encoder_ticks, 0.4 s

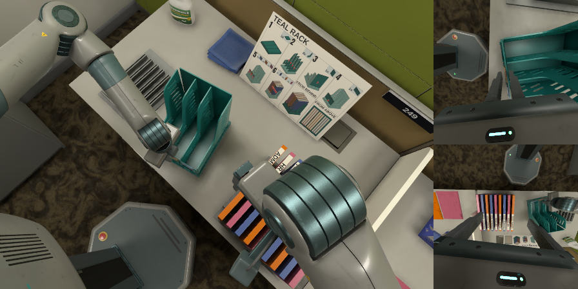R joints 95 37 -63 117 -71 115 -96, 491 -181 608, 0 0 -100, 0 100 0, 128. L joints 68 35 -109 118 -124 73 23, 439 146 141, 2 1 -100, 93 36 2, 20. Torso joints 904. Camera 413 -141 1139, 17 21 -96, 77 -63 0
3131,2473,1337,3376,1237,3356,961,128,2822,2444,804,3386,641,2875,2308,20,904

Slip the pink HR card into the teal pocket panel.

3130,2473,1336,3377,1236,3355,962,128,2867,2561,781,3454,653,2852,2222,20,905
